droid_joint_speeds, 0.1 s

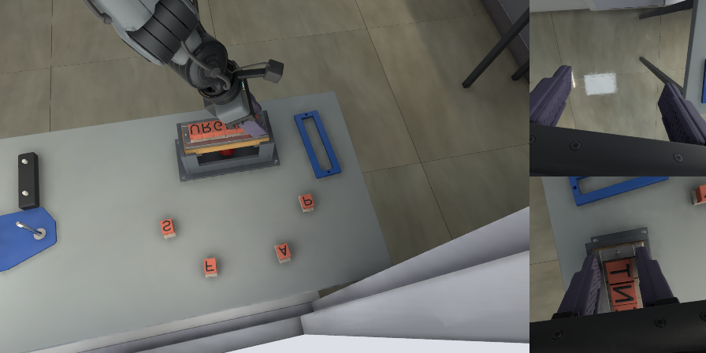R joints 55 75 -123 107 -11 -3 -148, 240 -329 940, 11 41 -90, 96 -26 0, 40. L joints 79 28 -94 93 -71 -13 -57, 506 91 1129, 11 -13 -99, -49 -87 6, 94. Torso joints 682. Base. Camera 564 -507 1536, -33 22 -92, 45 89 5

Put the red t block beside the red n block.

[0.17, 0.29, 0.07, 0.30, -0.25, -0.04, -0.04, 0.17, 0.00, 0.00, 0.00, 0.00, 0.00, 0.00, 0.00, 0.00, 0.000, 0.000, 0.000, 0.00]
